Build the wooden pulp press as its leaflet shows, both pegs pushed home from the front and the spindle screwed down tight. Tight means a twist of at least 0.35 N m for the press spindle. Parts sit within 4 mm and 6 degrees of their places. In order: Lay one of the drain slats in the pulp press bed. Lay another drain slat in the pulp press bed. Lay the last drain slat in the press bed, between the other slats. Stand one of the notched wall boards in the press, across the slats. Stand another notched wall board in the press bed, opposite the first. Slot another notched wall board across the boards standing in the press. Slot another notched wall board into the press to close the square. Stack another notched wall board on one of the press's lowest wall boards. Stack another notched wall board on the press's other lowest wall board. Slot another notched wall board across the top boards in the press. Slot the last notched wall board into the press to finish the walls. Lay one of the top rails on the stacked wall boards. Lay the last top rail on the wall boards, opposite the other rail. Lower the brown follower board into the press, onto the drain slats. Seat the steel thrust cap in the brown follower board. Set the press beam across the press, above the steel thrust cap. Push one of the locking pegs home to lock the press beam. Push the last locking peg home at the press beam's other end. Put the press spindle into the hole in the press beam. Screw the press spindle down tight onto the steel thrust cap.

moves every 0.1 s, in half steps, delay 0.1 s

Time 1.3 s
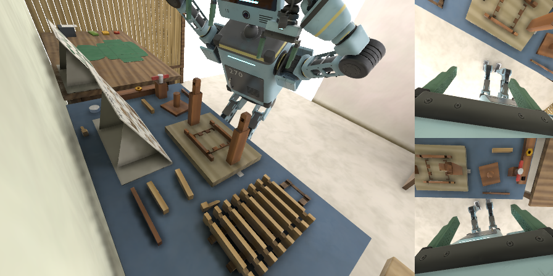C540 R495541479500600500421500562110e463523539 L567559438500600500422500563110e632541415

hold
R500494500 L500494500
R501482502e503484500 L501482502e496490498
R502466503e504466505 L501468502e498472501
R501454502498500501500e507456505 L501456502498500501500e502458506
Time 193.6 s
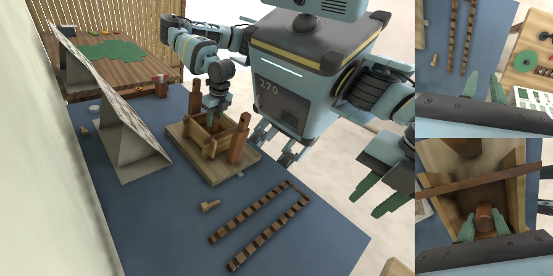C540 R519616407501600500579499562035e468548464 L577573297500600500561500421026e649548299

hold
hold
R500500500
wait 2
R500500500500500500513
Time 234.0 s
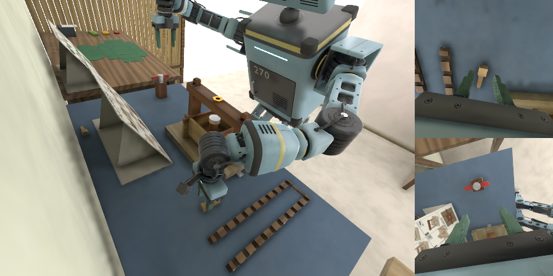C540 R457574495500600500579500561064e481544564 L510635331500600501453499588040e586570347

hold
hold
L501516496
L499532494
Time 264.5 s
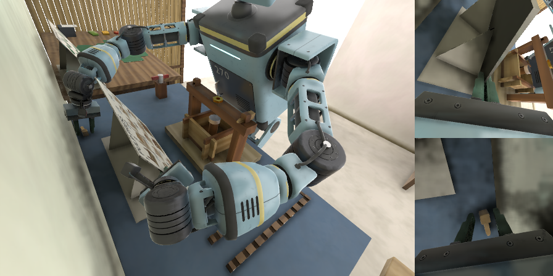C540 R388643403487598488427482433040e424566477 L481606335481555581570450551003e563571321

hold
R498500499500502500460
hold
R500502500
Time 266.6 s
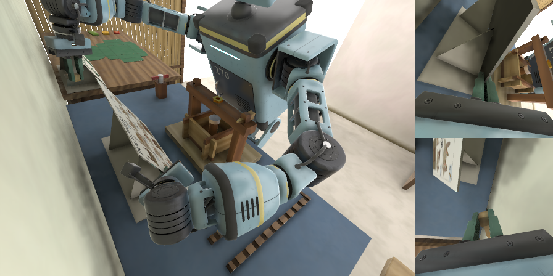C540 R399580407495599488461487409019e422535489 L481606335481555581570450551003e563571321

R580468530504462498500
R586482532504464498500 L498502503
R589494532505464496500 L486502519
R590498530506464499500e501490526 L470502540
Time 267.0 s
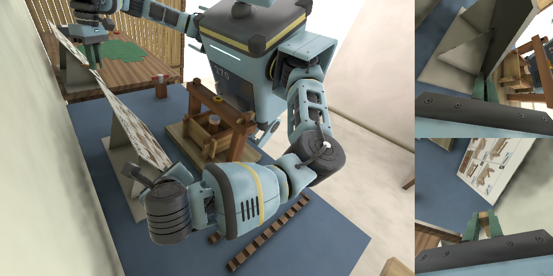C540 R417573414499599490488490401019e422532497 L481606335481555581570450551003e562571321

R591502529506464499500e501492518 L464502548
R592502527504464498500e501494508 L463502550
R592502524506464499500e502494501 L463502550
R593502520506462499500e502492494 L464502551
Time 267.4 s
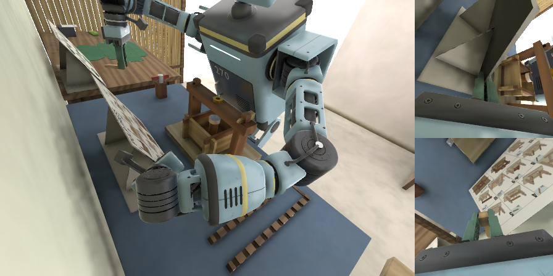C540 R437573421501600494516493401019e422530499 L473606345480555581570450551003e558572323

R592504517506462499500e503492482 L465502549
R595500514506464499500e505488474 L465502549
R594500511504464501500e508486463 L465502549
R590500507504464501500e508486459 L464502548
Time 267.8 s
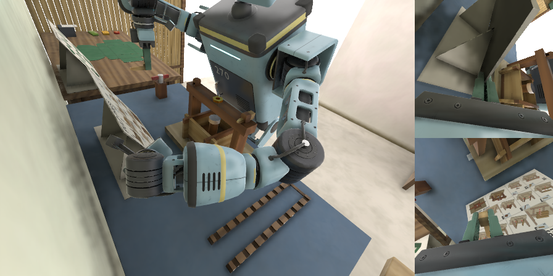C540 R458573425501600498543498410019e423528494 L465606356480555581570450551003e552573325

R576500505503470500500e510486460 L466502545
R559502502503478500500 L474502538
R532500501501488498500 L485502524
R510500500500496500500
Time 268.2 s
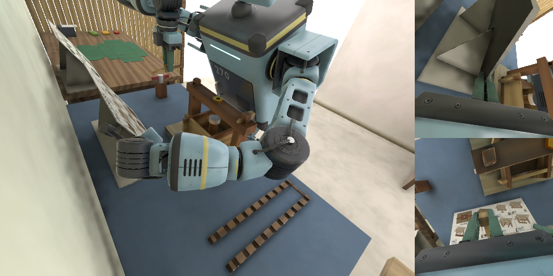C540 R474573426501600501561500421019e425525486 L459606365480555581570450551003e547574327

hold
R498500499500500500500
L500500500500500500500
hold
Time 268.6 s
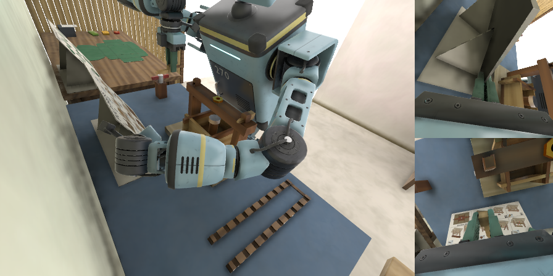C540 R474573426501600501562500421019e425525486 L458606365480555581570450551003e547574327

hold
hold
L500500500500500500531
hold
hold
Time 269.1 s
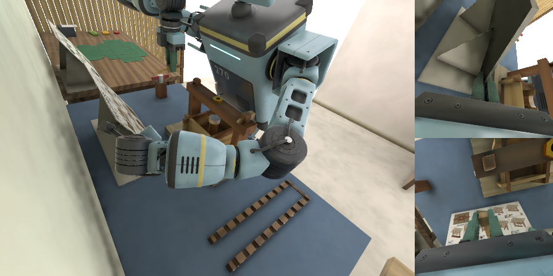C540 R474573426501600501562500421019e425525486 L458606365480555581570450551020e547574327

hold
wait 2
L500498497
L504486478501500498500
L512468451501500496500
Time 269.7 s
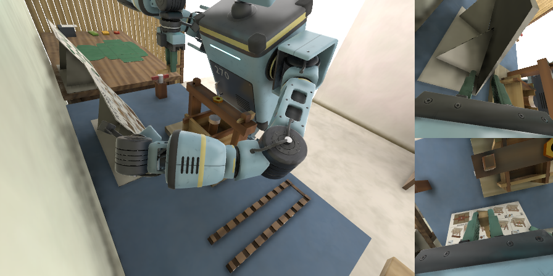C540 R474573426501600501562500421019e425525486 L459605364481555581570450551034e547573327

L517456430497500498500
L520450420491500498500
L525452421481500496500e507450488
L531456426470500493500e511442486
